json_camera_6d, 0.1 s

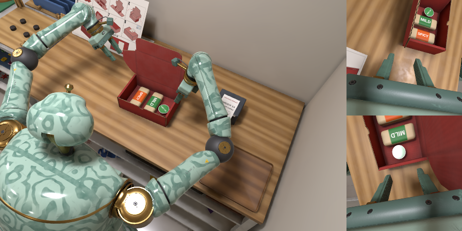R 30 -84 1078, -30 43 85, 43 -74 52, 56. L -256 -272 1179, 51 67 54, -39 74 -55, 44. Base. Camera 1821, 5 -55 -83
{"right": {"position": [0.030, -0.084, 1.078], "rotation": [-0.851, -0.524, -0.039, 0.431, -0.738, 0.520], "gripper": 0.056}, "left": {"position": [-0.256, -0.272, 1.179], "rotation": [0.765, -0.071, -0.640, -0.389, 0.741, -0.548], "gripper": 0.044}, "base": [0.000, 0.000, 0.000]}

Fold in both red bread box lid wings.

{"right": {"position": [0.084, -0.087, 1.064], "rotation": [-0.778, -0.596, -0.198, 0.429, -0.735, 0.525], "gripper": 0.053}, "left": {"position": [-0.257, -0.272, 1.179], "rotation": [0.765, -0.071, -0.640, -0.389, 0.741, -0.548], "gripper": 0.044}, "base": [0.000, 0.000, 0.000]}
